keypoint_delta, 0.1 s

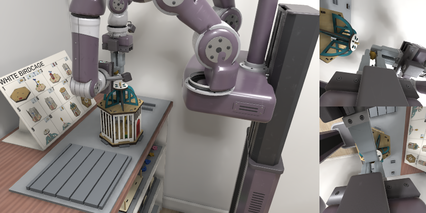R -134 321 897, -1 100 1, -96 -1 27, 13. L -143 322 867, 20 18 96, 4 -98 17, 18. Base. Camera 625, 2 46 89, 100 -4 0

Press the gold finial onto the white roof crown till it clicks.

R500499499487500502511500496 L500500501500519498501484504 B500500500
